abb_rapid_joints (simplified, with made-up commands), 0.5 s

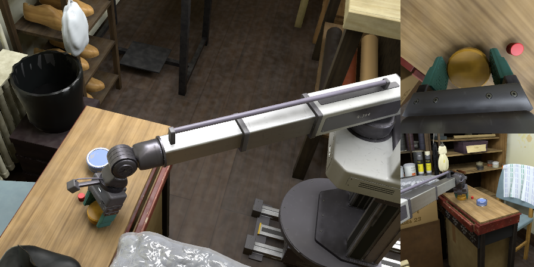R joints -36 195 195 8 -62 164, 750 526 764, 31 37 -88, 77 -64 0, 71. Torso joints 455. Base. Camera 378 1075 1796, 13 -66 -74, -96 -26 6
MoveAbsJ [-35.5,195.2,195.1,7.7,-62.4,163.6], v10, fine, tool0;
g_MoveTo 71.1;
Set_torso [454.6];
Set_base [0.0,0.0,0.0];

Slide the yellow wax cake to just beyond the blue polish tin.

MoveAbsJ [-32.4,145.6,145.6,8.4,-59.1,163.3], v400, fine, tool0;
g_MoveTo 65.2;
Set_base [-0.2,0.0,0.0];
